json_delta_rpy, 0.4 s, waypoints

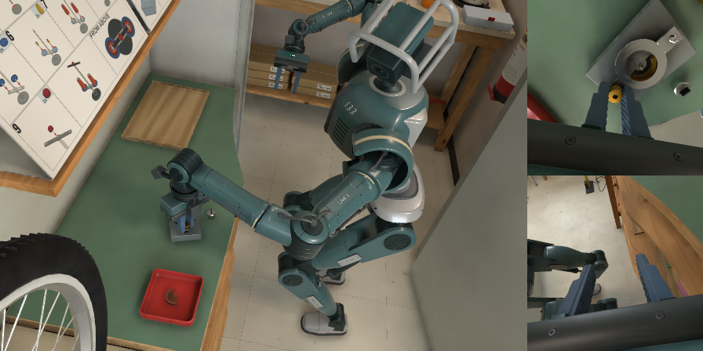R 291 -197 91, 9 81 -57, 99 -10 1, 50. L 507 380 49, 0 0 -100, -68 -73 0, 16. Base. Camera 361 1105 1009, -2 -70 -72, -99 -8 11

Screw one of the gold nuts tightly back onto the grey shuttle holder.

{"right": {"position": {"x": 0.4, "y": 0.4, "z": -0.2}, "rotation": {"roll": 0.0, "pitch": 0.1, "yaw": 0.2}}, "left": {"position": {"x": -0.2, "y": 0.0, "z": -2.3}, "rotation": {"roll": 0.2, "pitch": 0.2, "yaw": -0.5}, "grip": 0.24}, "base": {"forward": -0.1, "left": -0.1, "turn_left": 0.0}}
